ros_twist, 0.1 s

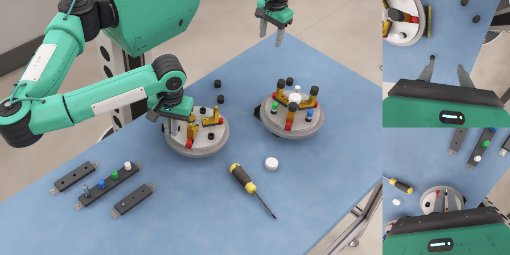R 470 -238 169, 0 0 -100, -83 -55 0, 8. L 394 238 198, 0 0 -100, -100 0 0, 56. Base. Camera 1135 -741 1116, -50 43 -75, 66 75 0

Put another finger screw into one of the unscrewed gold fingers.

right_twist: {linear: {x: -0.026, y: 0.242, z: 0.005}, angular: {x: 0.02, y: 0.03, z: -0.06}}
right_gripper: {position: 0.000}
left_twist: {linear: {x: 0.000, y: 0.005, z: -0.001}, angular: {x: 0.00, y: 0.00, z: 0.00}}
left_gripper: {position: 0.056}
cmd_vel: {linear: {x: 0.000, y: 0.000}, angular: {z: 0.00}}
